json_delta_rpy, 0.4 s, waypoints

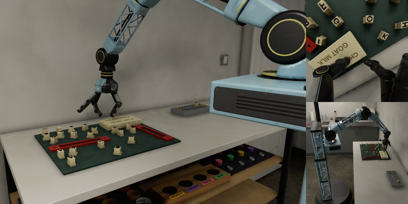R 853 17 76, 4 3 -100, 76 64 4, 37, tips 0 -32 176, 30 124 157, 0 29 178, -30 124 157. Base. Camera -106 765 395, 64 -74 -21, -75 -66 2

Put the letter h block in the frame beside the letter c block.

{"arm": {"position": {"x": 35.3, "y": 166.1, "z": -9.4}, "rotation": {"roll": 0.2, "pitch": -0.4, "yaw": 13.2}, "thumb": {"thumb_x": 0.0, "thumb_y": 0.1, "thumb_z": 0.1}, "index": {"index_x": 0.0, "index_y": -0.8, "index_z": 0.4}, "middle": {"middle_x": 0.0, "middle_y": 0.8, "middle_z": -0.1}, "ring": {"ring_x": 0.0, "ring_y": 0.0, "ring_z": -0.2}}}
